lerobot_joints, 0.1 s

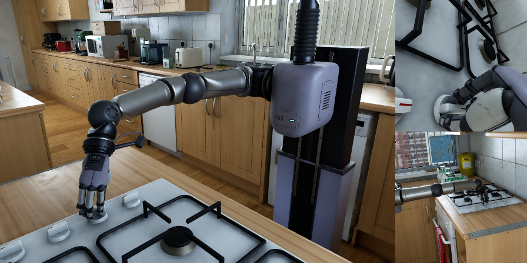R joints 95 11 71 26 -50 -53 -49, 712 -72 949, 12 -7 -99, 62 79 2, 19, tips 13 18 105, 18 44 106, 3 56 105, -11 53 103. Torso joints 750. Camera 910 457 1306, -63 -70 -34, -73 68 -2
{"j1.pos": 94.6, "j2.pos": 11.0, "j3.pos": 70.7, "j4.pos": 26.2, "j5.pos": -50.0, "j6.pos": -52.8, "j7.pos": -48.6, "grip.pos": 24, "thumb_x.pos": 12.6, "thumb_y.pos": 17.8, "thumb_z.pos": 104.7, "index_x.pos": 17.8, "index_y.pos": 44.0, "index_z.pos": 105.7, "middle_x.pos": 3.4, "middle_y.pos": 55.7, "middle_z.pos": 105.1, "ring_x.pos": -10.7, "ring_y.pos": 52.5, "ring_z.pos": 102.8, "t1.pos": 749.9}

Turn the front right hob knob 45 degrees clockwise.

{"j1.pos": 94.7, "j2.pos": 11.1, "j3.pos": 70.6, "j4.pos": 26.5, "j5.pos": -50.0, "j6.pos": -52.7, "j7.pos": -48.4, "grip.pos": 0, "thumb_x.pos": 14.5, "thumb_y.pos": 40.6, "thumb_z.pos": 98.4, "index_x.pos": 16.7, "index_y.pos": 34.3, "index_z.pos": 100.4, "middle_x.pos": 3.4, "middle_y.pos": 48.7, "middle_z.pos": 103.1, "ring_x.pos": -10.3, "ring_y.pos": 47.6, "ring_z.pos": 100.7, "t1.pos": 749.9}
